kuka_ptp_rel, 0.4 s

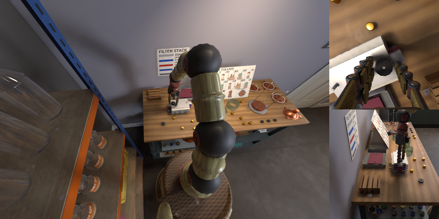R joints 11 22 27 92 0 38 -156, 595 -108 119, 0 0 -100, 57 82 0, 43. Torso joints 268. Base. Camera 46 166 927, 52 -19 -83, -34 -94 0

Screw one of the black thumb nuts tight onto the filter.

PTP_REL {A1 0.00, A2 0.17, A3 -0.05, A4 -0.23, A5 -0.15, A6 0.31, A7 -7.57}
GRIP(22.2)
